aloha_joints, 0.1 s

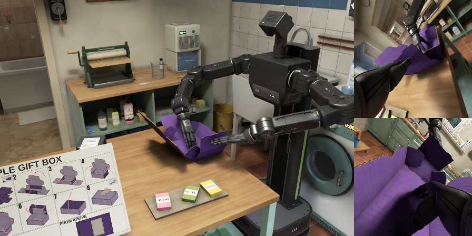R joints 80 29 -96 75 112 -48 -49, 566 -43 13, 1 2 -100, 13 99 2, 81, tips 14 -6 103, 18 89 104, 3 90 105, -10 90 103, -24 88 86. L joints 89 69 -104 104 115 -28 -45, 533 232 76, 24 -15 -96, -49 84 -25, 26, tips 47 -87 63, 23 -122 79, 4 -129 85, -15 -122 82, -34 -104 70. Torso joints 664. Base. Camera 1286 1137 765, -44 -80 -41, -87 49 -3
[1.561, 1.200, -1.817, 1.812, 2.000, -0.483, -0.791, 0.32, 0.047, -0.087, 0.063, 0.023, -0.122, 0.079, 0.004, -0.129, 0.085, -0.015, -0.122, 0.082, -0.034, -0.104, 0.070, 1.400, 0.500, -1.672, 1.301, 1.962, -0.844, -0.856, 1.00, 0.014, -0.006, 0.103, 0.018, 0.089, 0.104, 0.003, 0.090, 0.105, -0.010, 0.090, 0.103, -0.024, 0.088, 0.086, 0.664, 0.000, 0.000, 0.000]

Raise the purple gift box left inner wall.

[1.455, 1.237, -1.757, 1.714, 2.153, -0.525, -1.036, 0.31, 0.048, -0.087, 0.062, 0.024, -0.122, 0.079, 0.004, -0.128, 0.086, -0.015, -0.122, 0.082, -0.034, -0.104, 0.071, 1.393, 0.484, -1.685, 1.280, 1.956, -0.849, -0.853, 1.00, 0.016, -0.007, 0.103, 0.018, 0.089, 0.104, 0.002, 0.095, 0.106, -0.010, 0.091, 0.102, -0.024, 0.088, 0.086, 0.663, 0.000, 0.000, 0.000]
